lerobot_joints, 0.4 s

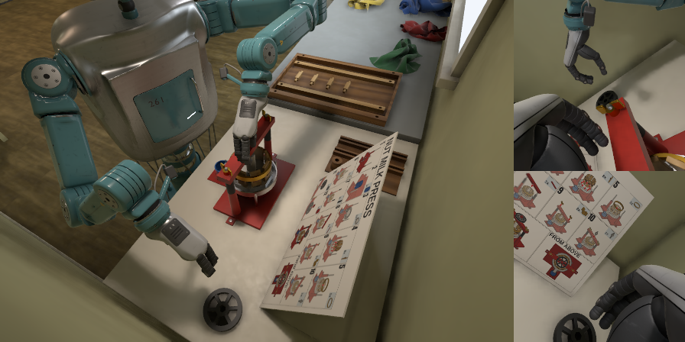R joints 53 21 -18 103 28 -98 15, 595 -215 932, 0 0 -100, 98 18 0, 33, tips 15 23 125, 21 71 125, 4 71 125. L joints 112 34 -94 113 82 -55 30, 481 27 991, 0 0 -100, -58 81 0, 39, tips 8 -21 123, 21 -74 125, 4 -74 125. Torso joints 242. Base. Camera 857 -245 1482, -50 39 -78, 67 74 -6
{"right_j1.pos": 53.1, "right_j2.pos": 21.3, "right_j3.pos": -18.3, "right_j4.pos": 102.7, "right_j5.pos": 28.1, "right_j6.pos": -98.4, "right_j7.pos": 14.5, "right_grip.pos": 34, "right_thumb_x.pos": 15.2, "right_thumb_y.pos": 23.1, "right_thumb_z.pos": 124.6, "right_index_x.pos": 21.1, "right_index_y.pos": 70.8, "right_index_z.pos": 125.3, "right_middle_x.pos": 3.7, "right_middle_y.pos": 70.9, "right_middle_z.pos": 125.5, "left_j1.pos": 111.8, "left_j2.pos": 34.3, "left_j3.pos": -94.1, "left_j4.pos": 113.1, "left_j5.pos": 82.0, "left_j6.pos": -55.1, "left_j7.pos": 29.5, "left_grip.pos": 40, "left_thumb_x.pos": 7.6, "left_thumb_y.pos": -20.7, "left_thumb_z.pos": 123.1, "left_index_x.pos": 21.1, "left_index_y.pos": -74.0, "left_index_z.pos": 125.5, "left_middle_x.pos": 3.7, "left_middle_y.pos": -74.4, "left_middle_z.pos": 125.1, "t1.pos": 242.2, "forward.pos": 0.0, "left.pos": 0.0, "turn_left.pos": 0.0}

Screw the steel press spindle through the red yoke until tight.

{"right_j1.pos": 53.1, "right_j2.pos": 21.2, "right_j3.pos": -18.4, "right_j4.pos": 102.8, "right_j5.pos": 28.0, "right_j6.pos": -98.5, "right_j7.pos": 14.6, "right_grip.pos": 35, "right_thumb_x.pos": 15.4, "right_thumb_y.pos": 22.0, "right_thumb_z.pos": 124.6, "right_index_x.pos": 21.1, "right_index_y.pos": 70.9, "right_index_z.pos": 125.3, "right_middle_x.pos": 3.7, "right_middle_y.pos": 71.0, "right_middle_z.pos": 125.4, "left_j1.pos": 112.3, "left_j2.pos": 34.3, "left_j3.pos": -94.2, "left_j4.pos": 117.4, "left_j5.pos": 79.5, "left_j6.pos": -55.8, "left_j7.pos": 34.9, "left_grip.pos": 40, "left_thumb_x.pos": 22.6, "left_thumb_y.pos": -20.5, "left_thumb_z.pos": 123.9, "left_index_x.pos": 21.1, "left_index_y.pos": -74.1, "left_index_z.pos": 125.4, "left_middle_x.pos": 3.8, "left_middle_y.pos": -74.5, "left_middle_z.pos": 125.1, "t1.pos": 242.3, "forward.pos": -0.2, "left.pos": 0.0, "turn_left.pos": 0.0}
